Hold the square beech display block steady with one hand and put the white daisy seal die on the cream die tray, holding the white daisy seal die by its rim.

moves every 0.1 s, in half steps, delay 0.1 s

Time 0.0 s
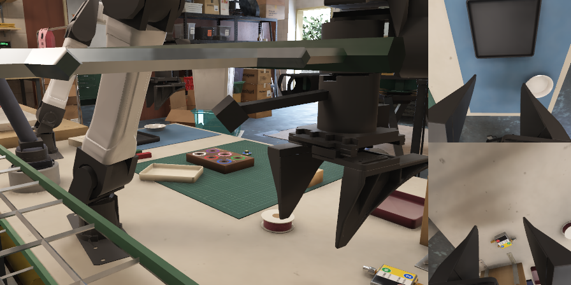C513 R522543340501600499450502587075 L450544564499600499450500586075

hold
R502500506500502500500 L507500496500500497500
R505502515500506500500 L517498489500498494500
R507502533500514500500 L535496476500496487500
R508500556500520500487 L559494458500496479488
R512500582502528499500 L581492441500496469500
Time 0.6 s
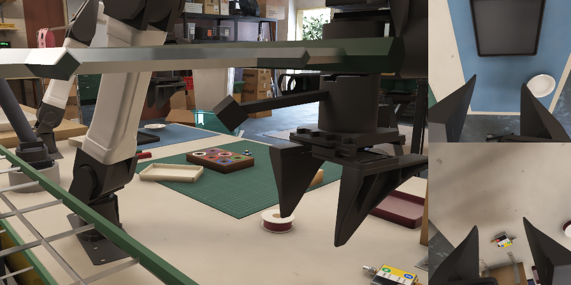C513 R523543342501600499453502588075 L452544563501600499449502586075

R513502599502534499486 L598490427497494463476
R519506612500538497500 L605490416495494460500
R522506618500538500491 L607492409492496460472
R523506622500538500500 L604494403490498461500
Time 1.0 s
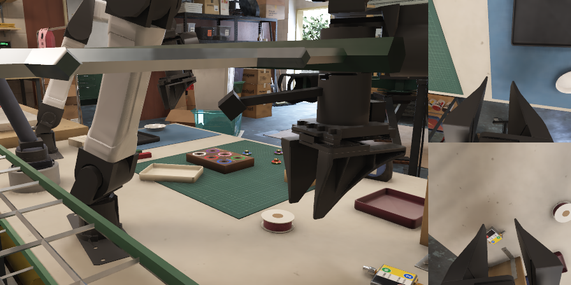C513 R525544357501600499470501595048 L468543552521598498448513584039

R522506621502536499500 L606494396488498461483
R520504619502534499500 L605492392483500462500
R522502618500534500500 L598488387480502462500
R525502618499532498500 L594488386477504464500
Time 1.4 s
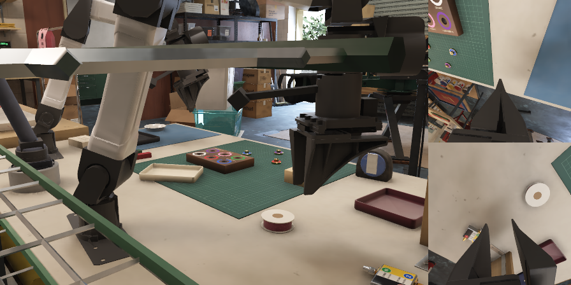C513 R529545378500600500491500600039 L486542535543590492452530582000

R532506620499532498500 L589492382477504467500
R533510619500530500500 L583496379474506470500
R534512620500530500500 L576502377473508471500
R533510619500528500500 L571506374471512472500
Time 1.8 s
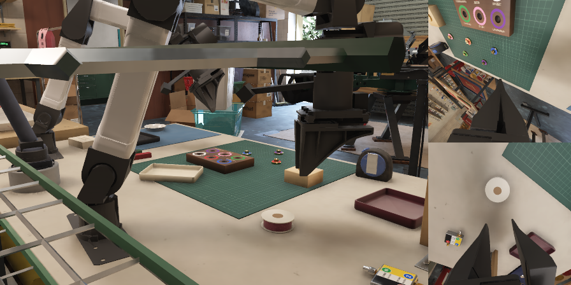C513 R534546398501600500510500599039 L502539516561577480462550578000

R532510620500528500500 L563506370469514473500
R529512617500526500500 L556504368468516475500
R526516617500526500500 L550504368466516476500
R526518617500526500500 L546506366465518477500
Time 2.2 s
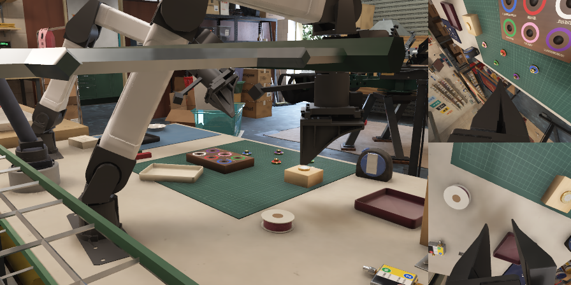C513 R539547416501600500525499597039 L513539497570562466475566571000

R527518619500526503500 L542508367466520479500
R528518610500526503500 L534512374467522483500
R525518597498524501500 L526512386470522483500
R520514575498518501500 L519508408476518487500
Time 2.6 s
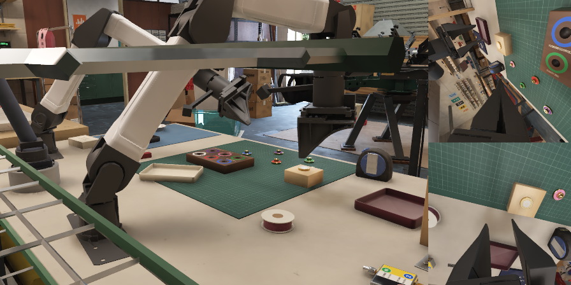C513 R544550438501600501541499591039 L522540472573541445494583555000

R515508555500512500500 L513506431481514490500
R511504535500508500500 L509502455
hold
hold
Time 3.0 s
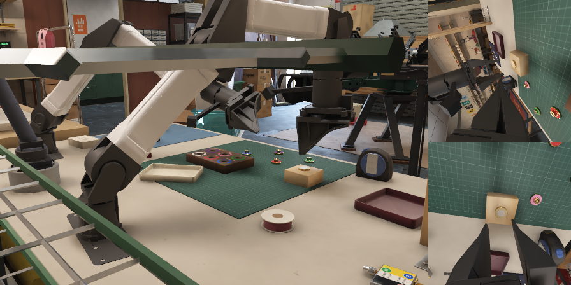C513 R547551449501600501549499587039 L524541460570530435504589545000

hold
R500504503 L502502493
R497508503 L509508489
R494514502500500503500 L520516486497502500500
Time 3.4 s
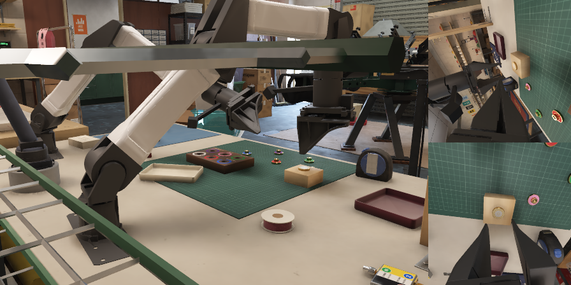C513 R548551449501600501550499587039 L525541459570530435504589545000

R494524502 L537530482496502501500
R494530502501500502500 L551544477497502503500
R494532502501500502500 L565552474498502504500
R494528502503500500500 L569558476497502505500
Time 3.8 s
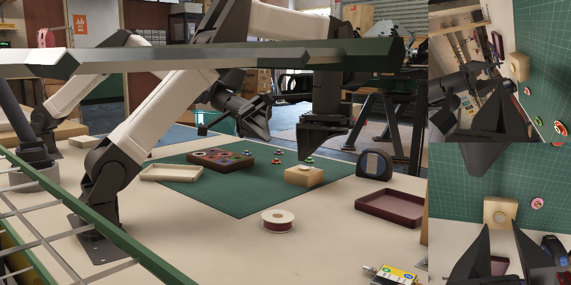C513 R547555449500600500550500587039 L530545457570529434504590544000

R497520500503500500500 L563560478
R497514503 L550564476497502505500
R498510504 L532566486498500507500
R500508503 L516564491499500508500
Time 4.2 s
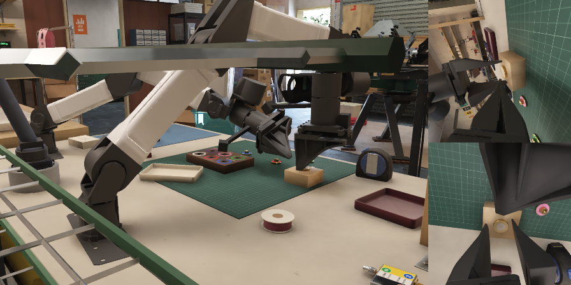C513 R546561449499600501550500587039 L542555453569529433503591542000

R501508502 L503562495502500509500
R500512503 L497562497503500510500
R501514502 L493570498505500515500
R501516504 L489574499506500516500
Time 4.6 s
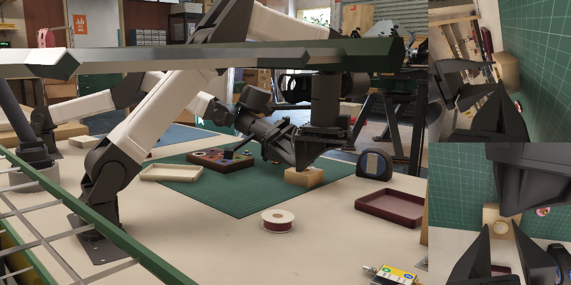C513 R546561449499600502550499587039 L545559452569528433503591541000

L487574500
L486574502
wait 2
R504516502
R506516500
R507516502
R510516502502500499477
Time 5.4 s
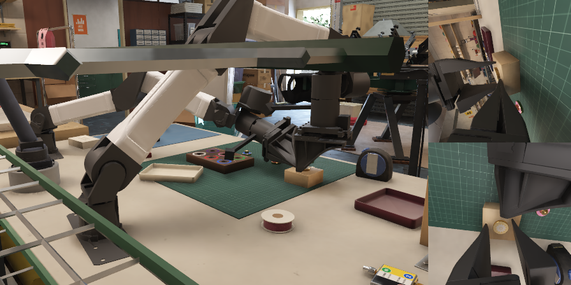C513 R547561449499600502550499587039 L545559452569528433503591541000

hold
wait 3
R508512501
R508506501500500500490
R508494501
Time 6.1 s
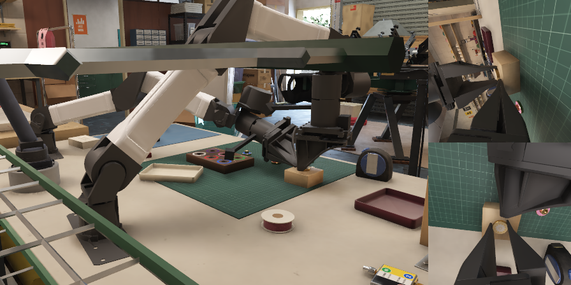C513 R547561449499600502550499587024 L545559452569528433503591541000

R508480503
R505464503
R504450502503500495500
R497440500503500492500
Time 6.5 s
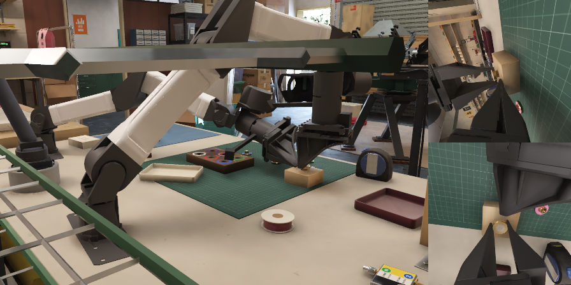C513 R547559449498600501550500587024 L545559452569528433503591541000

R484434500503498492500
R465430506505498493500
R441434514503494495500
R413450524502490499500
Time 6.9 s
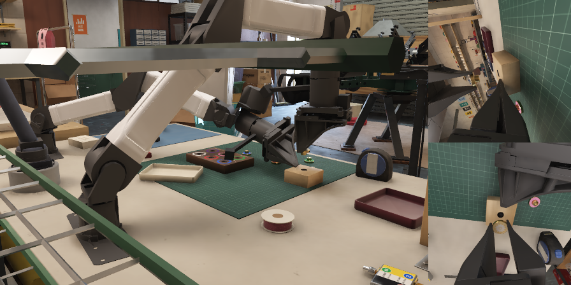C513 R545549450502600503549496587024 L545559452569528433503591541000

R394466530498488501500
R384480530497488503500
R377484529497488503500
R372484522497488503500
